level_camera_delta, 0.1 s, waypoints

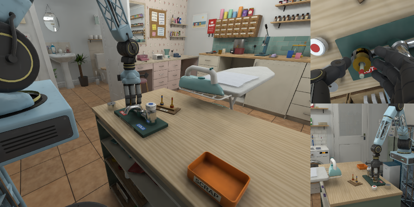R -134 308 746, 0 100 0, 32 0 -95, 48, tips 0 -37 176, 30 34 178, 0 34 178, -30 34 178. Camera 386, 0 40 92, 100 1 0

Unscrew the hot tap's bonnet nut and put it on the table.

R501500500500607499499t500500499i500500500m500500500r500499500
